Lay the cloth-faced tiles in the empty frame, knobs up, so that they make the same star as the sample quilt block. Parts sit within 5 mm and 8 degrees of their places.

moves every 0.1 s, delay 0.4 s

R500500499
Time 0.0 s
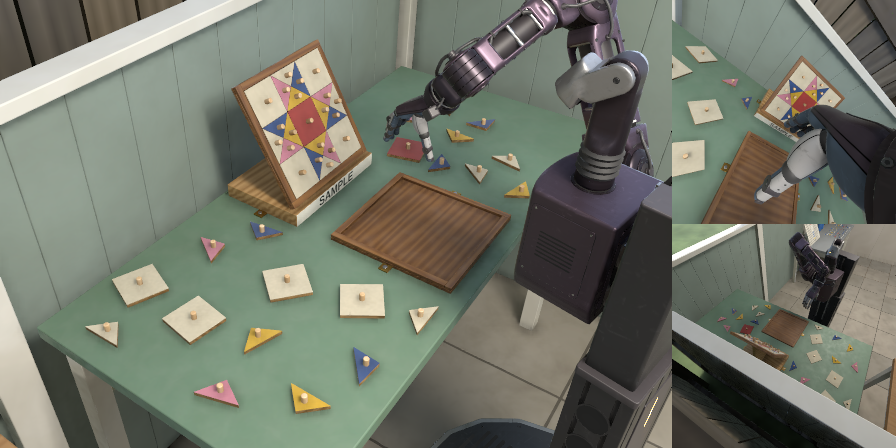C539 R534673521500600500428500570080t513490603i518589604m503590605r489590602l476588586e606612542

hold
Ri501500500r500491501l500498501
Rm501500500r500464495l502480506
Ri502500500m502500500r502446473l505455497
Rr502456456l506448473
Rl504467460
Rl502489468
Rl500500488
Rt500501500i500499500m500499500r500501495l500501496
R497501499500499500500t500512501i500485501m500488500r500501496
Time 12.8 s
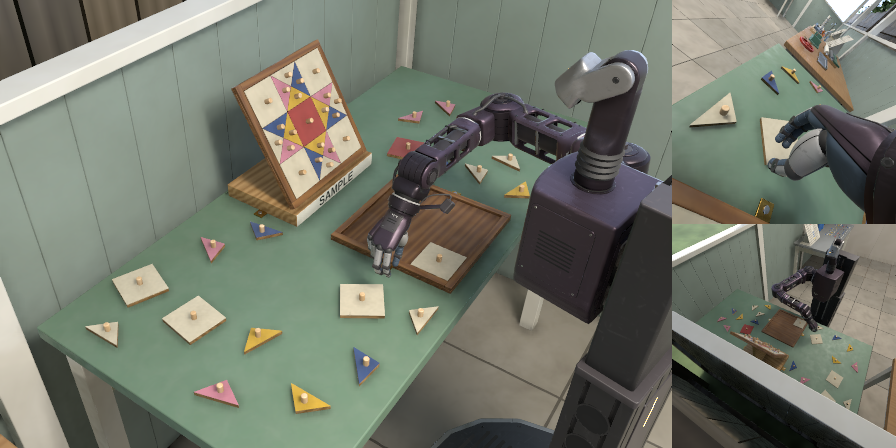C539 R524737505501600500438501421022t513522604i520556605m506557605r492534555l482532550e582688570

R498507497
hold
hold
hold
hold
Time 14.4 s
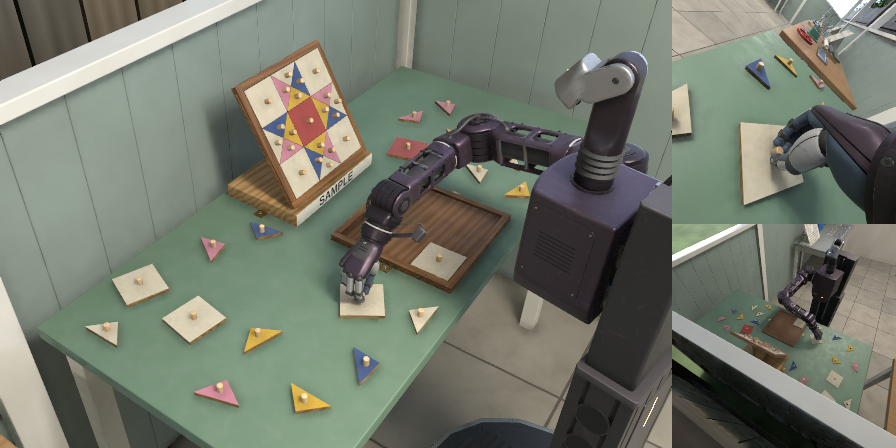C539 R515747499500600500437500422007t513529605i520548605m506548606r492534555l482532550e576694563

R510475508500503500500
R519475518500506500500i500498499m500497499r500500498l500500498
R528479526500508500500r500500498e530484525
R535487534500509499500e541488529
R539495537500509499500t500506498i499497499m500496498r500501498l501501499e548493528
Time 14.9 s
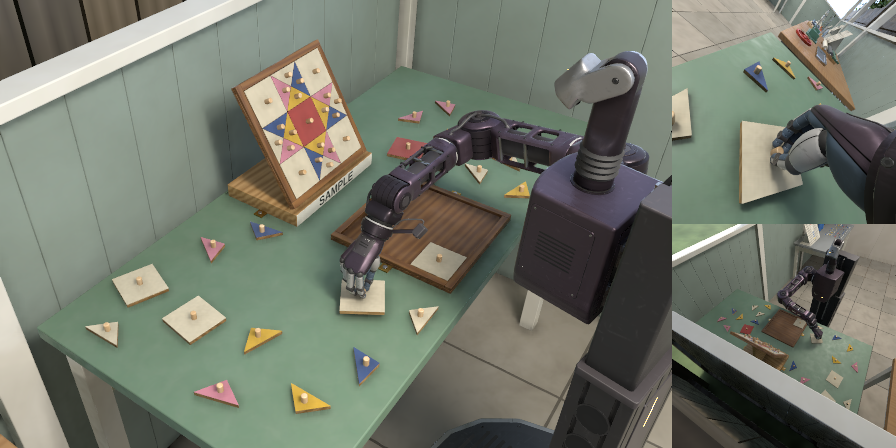C539 R516741500500600500436500423005t513529604i520548605m505547606r492534554l482533549e578690566

R541500538500509499500t500507498l501501498e552495525
R541500538500508499500r500501498
R540500538500509500500
R540500538500509500500
R540500538500509499500
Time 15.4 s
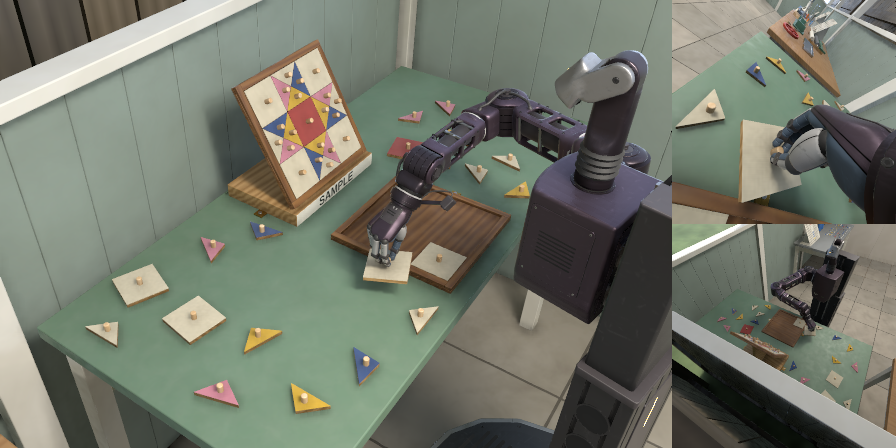C539 R532734517500600500426500433005t513530604i520547605m505547606r492534551l482533547e599685580

R540500538500509499500
R541500539501509499500
R541500539501509499500
R540500538500509499500
R539500537500509499500
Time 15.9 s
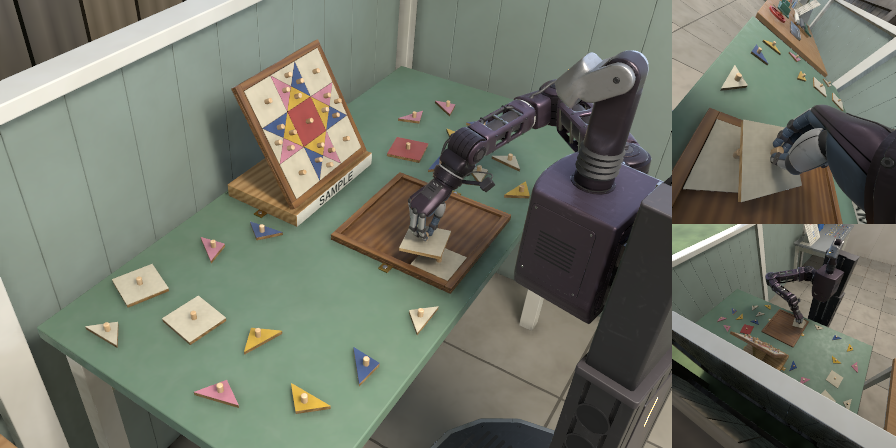C539 R553734537499600500416499446005t513530604i520547605m505547606r492535550l482534545e631684586

R535502533500509499500
R529505528500509499500
R519509519500507500500t499505499
R511511511501505500500i500498500
R505510505l500500501
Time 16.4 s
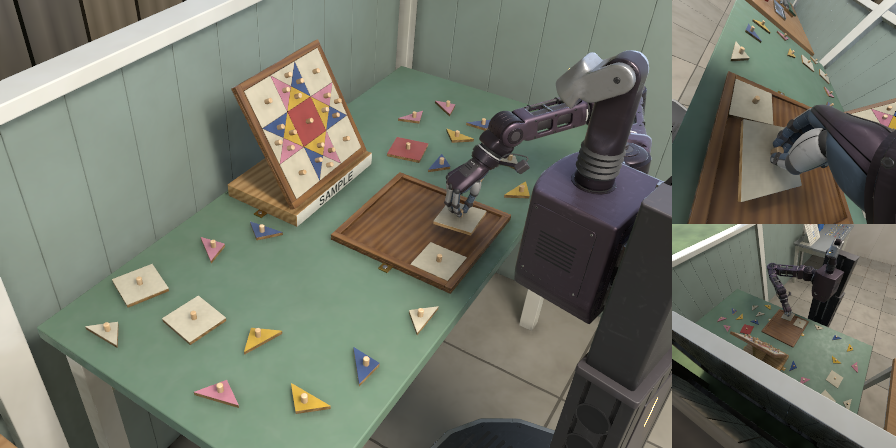C539 R574734557500600500408500461005t513530604i520547605m505547606r492535550l482534545e661682579

R501507502m500497499r500500501
R499504500
R499502499
hold
hold
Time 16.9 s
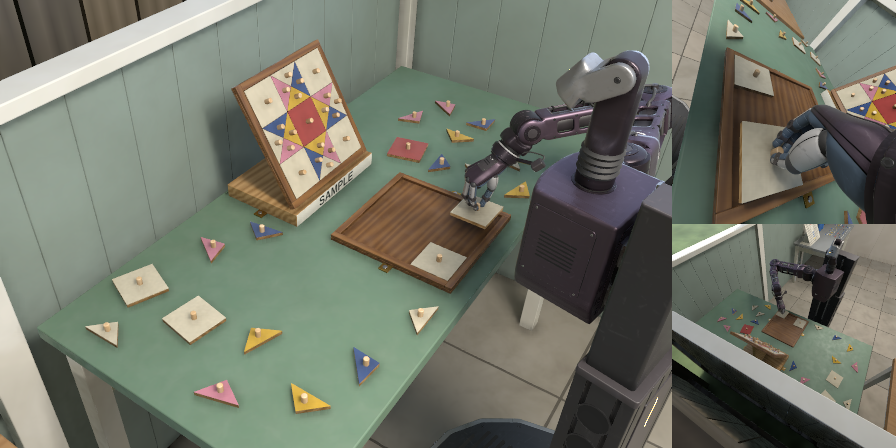C539 R581738565500600500405500469005t512529605i520547605m505547606r492535550l482534545e668682575

R499502499
R498505498500499500500
R498507498
R499507499
R500507499
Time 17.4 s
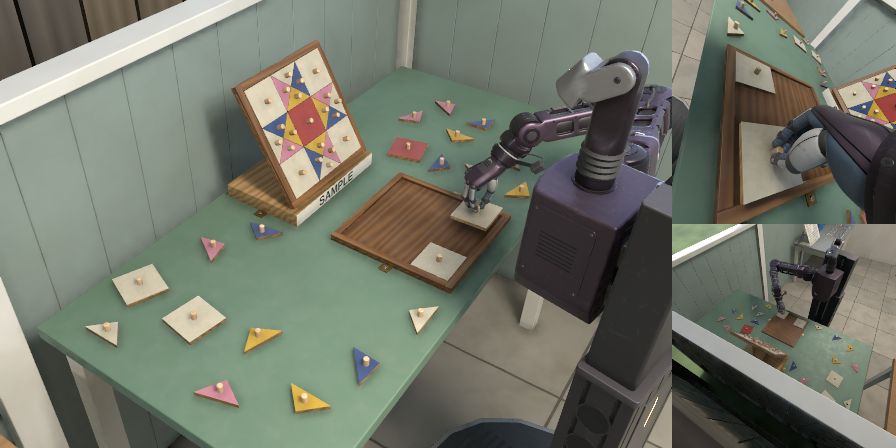C539 R581740565500600500405500469005t512529605i520547606m505547606r492535551l482534546e667682575

R500506499
R501505500
R503503500
R503502500
R501502499
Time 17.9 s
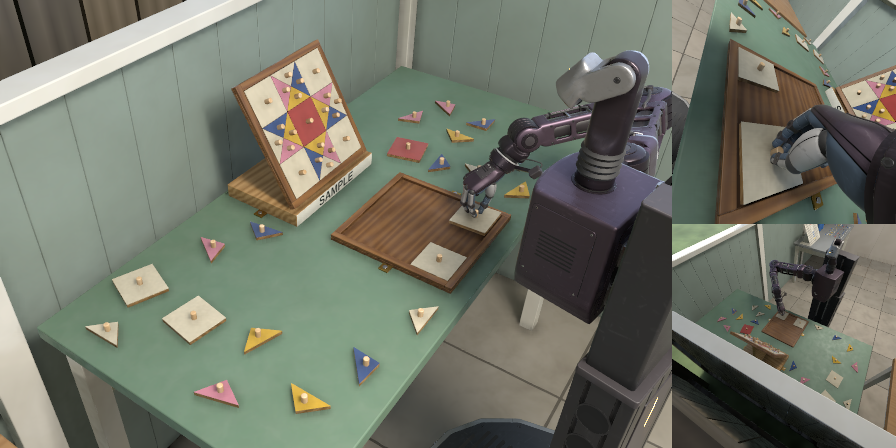C539 R581744565500600500405500469005t512529605i520547606m505547606r492535551l482534546e666684576

hold
hold
Rt500506498i499497498m500496498
Rt500507498r500500499
Rt500505499i499498499m500497499
Rt500502500i500499501m500499500r500500499
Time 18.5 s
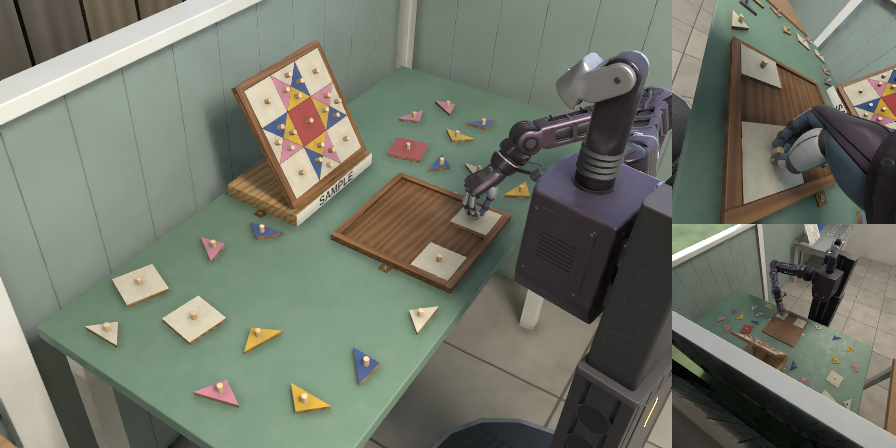C539 R582745565500600500405500469005t512529605i520547605m506547606r492535550l482534546e667684576

R500500499t500499500i500501501m500501500r500500501
Rt500497500i500503500m500503500r500500501
R499499499t500495500i500505500m500505500
R499498499t500492499i500510499m500510499r500500502l500500501
R499496499t500495500i500508500
R500491499i500504500m500504500l500500501
R499485498500499500500r500500502l500500501
R493481493500497500500m500499500l500500501
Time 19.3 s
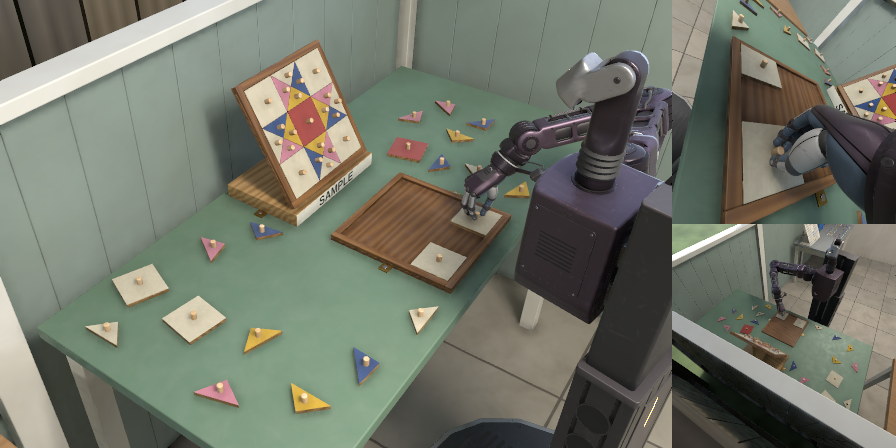C539 R582745565500600500405500469015t512524605i520552606m506553606r492535551l482534546e667684576

R486481485500495500500l500500501e487494508
R476488472500493499500r500500501l500500501
R468496462500491499500l500500501
R465500456500491500500r500499501
R466500453500491500500l501499502
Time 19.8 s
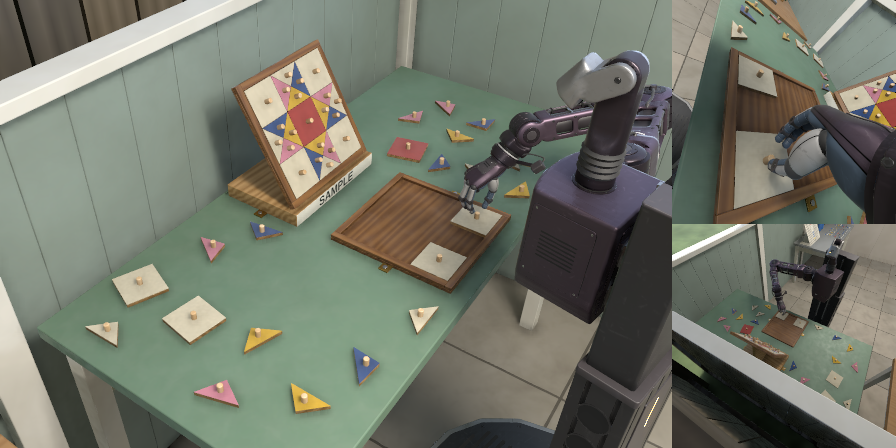C539 R579737562500600500406500465022t512521605i520557606m506557605r492535554l482534548e665682577

R469500453500491501500
R470500451499490501500
R473500449499490500500
R474499449500490500500e439506498
R477499449500491501500e440506492
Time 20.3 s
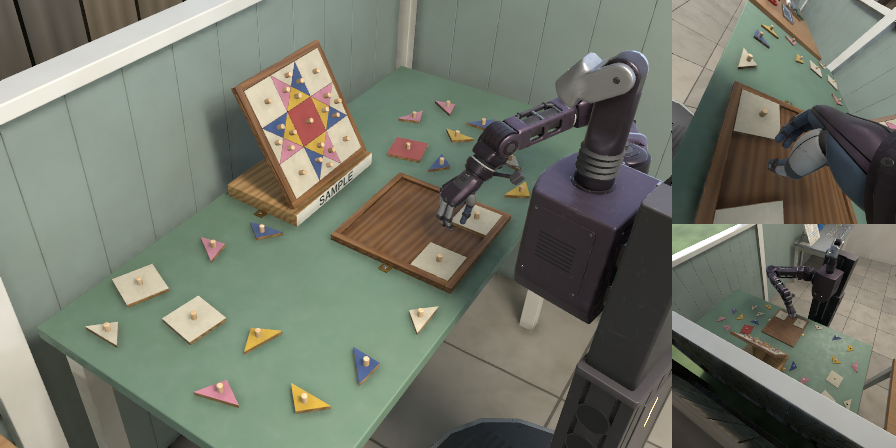C539 R563736540500600501413501451022t512521605i520556606m506557605r492534555l482533550e640684585

R479500447500491501500
R481500446500490500500
R483500447500490500500
R486503450500490501500
R490507458499491501500
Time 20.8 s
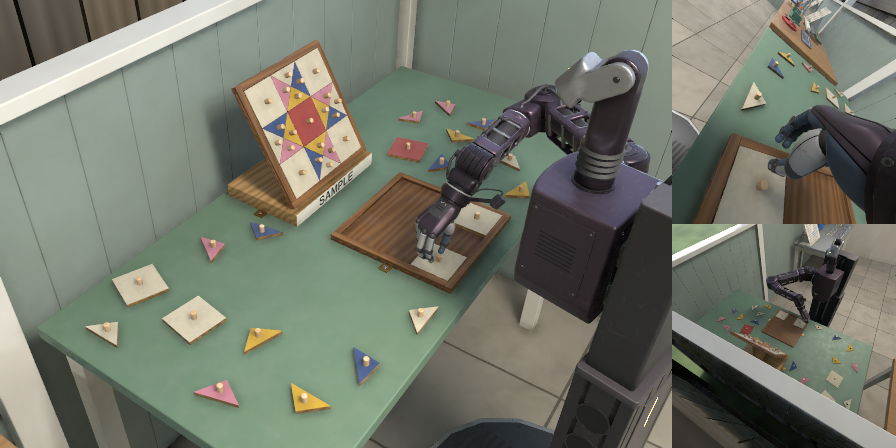C539 R550736514500600500423500436022t512521605i520556606m506557605r492534555l482533550e608689582

R494509469499493500500
R496511481500495500500
R498510490
R500507496500498500500
R500503499
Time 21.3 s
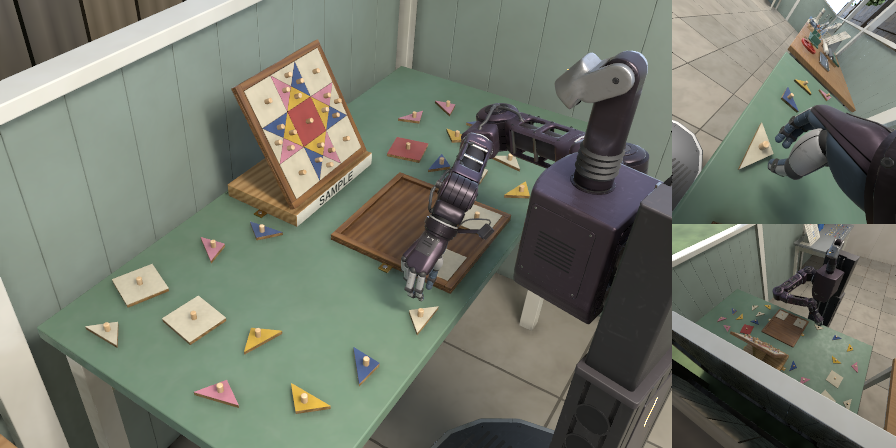C539 R544739491500600500434500424022t512521605i520556606m506557605r492534555l482533550e585694571

hold
hold
hold
R500505500t500507500i500494500m500495500
R500510501
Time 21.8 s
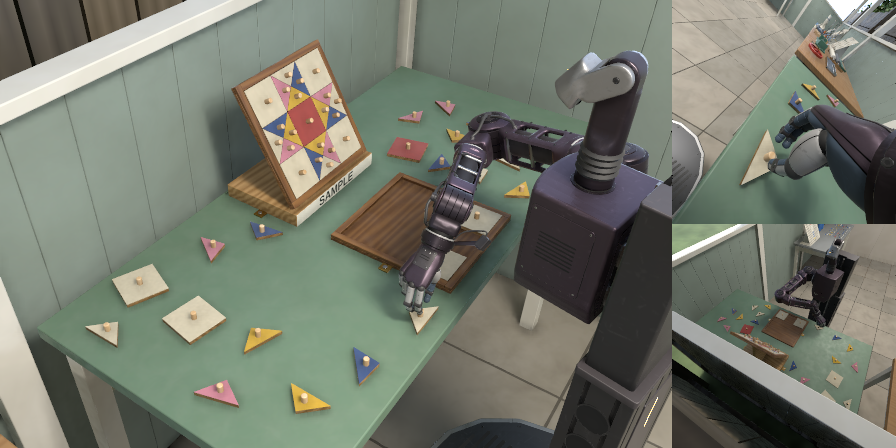C539 R543742489500600500437500422022t512521605i520556606m506557605r492534555l482533550e583696569

R500511501t500507500i500494500m500495500
R500509500t500506500i500494500m500495500
R500506499t500506500i500494500m500495500
R500504499t500503500i500493500m500495500
Rt501504499i500497499m500499500
R500501499t501509497i499496498m500498499r500500499l500500499
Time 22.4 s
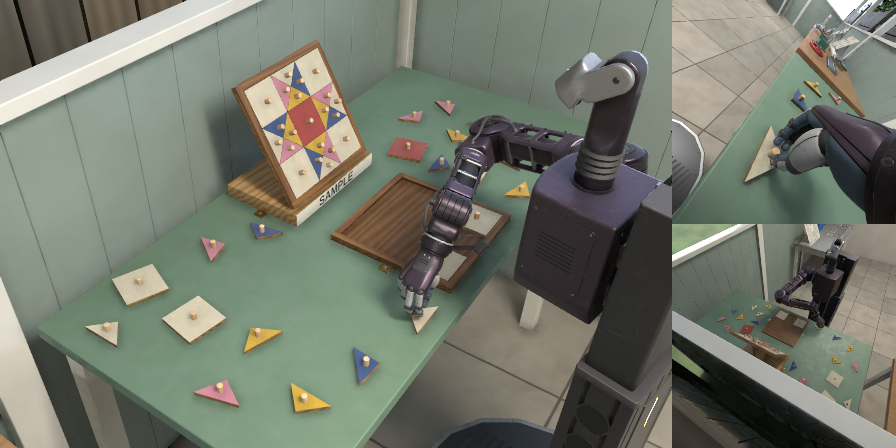C539 R543746489500600500437500422009t512529605i520550606m506551605r492534555l482533550e584699569

R500496499t501510497r500500497l500500498
R500490500t501509497
R502481503m499497498l500500498
R506475509t501507498i499495498m499496498r500500498l500500498e506479510
R512476519e517475517
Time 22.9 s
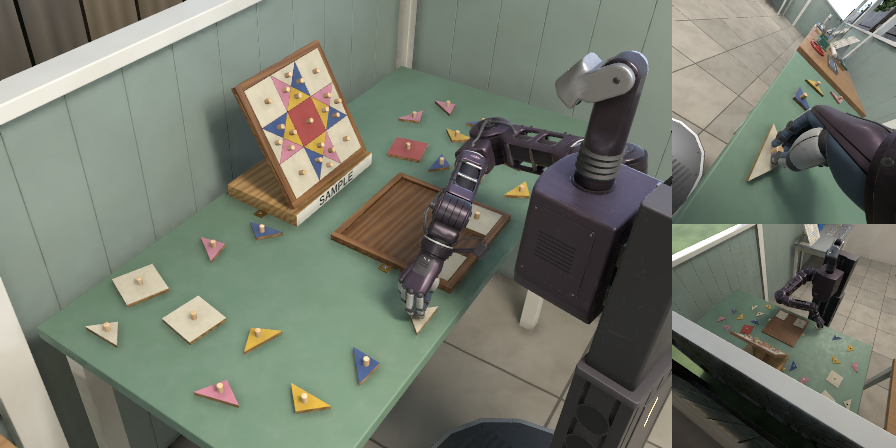C539 R544746489500600500437500422004t512531605i521547606m506549606r492534554l482533549e584699569

R517480529
R522488536r499501498l500501498
R524495541
R525499542
R525500542
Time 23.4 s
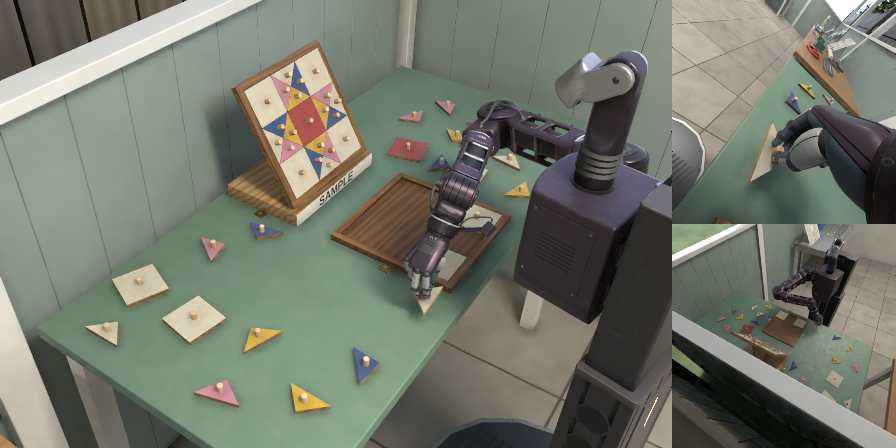C539 R548736497500600500437500422004t512531605i521547606m505549605r492534551l482533547e591689575

R525500542500499500500
R524500541
R524500541
R524501541
R522503537
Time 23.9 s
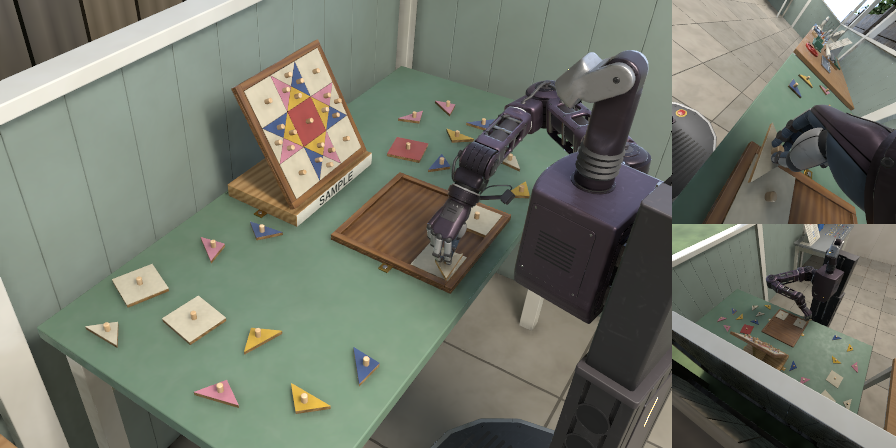C539 R561734519500600500437500422004t512531605i521547606m505548605r491534550l482534545e621684585

R518505531
R512509521
R506511512
R502510505e503500499
R501507501
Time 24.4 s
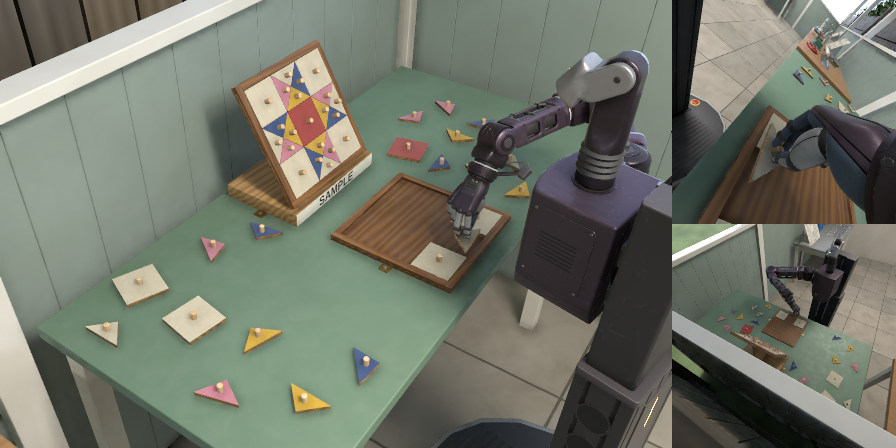C539 R572735539499600499438499422004t512531605i521547606m505548605r491534550l482534545e645683584

R500504500
R500503499
hold
hold
hold
